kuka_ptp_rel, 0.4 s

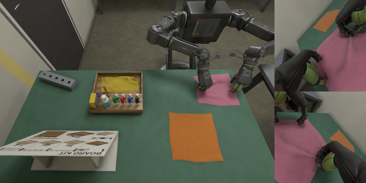R joints 106 35 -104 104 71 -60 59, 531 -79 15, 0 0 -100, 95 31 0, 0, tips 19 38 123, 24 54 125, 6 47 125, -10 43 56, -22 41 51. L joints 90 40 -81 106 -115 74 -130, 529 107 27, 0 -1 -100, -95 31 0, 59, tips 15 -10 124, 24 -84 125, 7 -84 126, -10 -40 66, -21 -39 60. Torso joints 215. Base. Camera 1000 -475 760, -51 -2 -86, 0 100 -2

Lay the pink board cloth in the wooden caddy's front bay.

L: PTP_REL {A1 -0.56, A2 0.72, A3 -0.23, A4 0.99, A5 -0.58, A6 -0.35, A7 0.42}
L: GRIP(59.9)
